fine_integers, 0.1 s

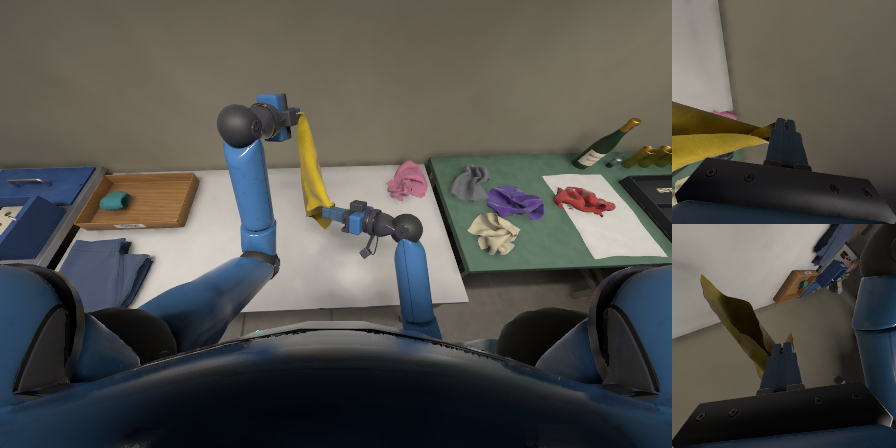R 444 29 325, 42 85 -31, -69 53 50, 2. L 643 118 495, 85 -29 -44, 47 4 88, 2. Base. Head 0 60. Camera 94 8 861, 50 0 -87, 0 -100 1
44372,2919,32507,-5643,19763,10961,181,64338,11838,49516,15794,13701,6584,177,0,0,0,7,10477

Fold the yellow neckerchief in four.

45605,-598,32371,-5631,19741,11027,344,65670,8215,49577,15796,13698,6680,34,30,-77,-5,3,10480
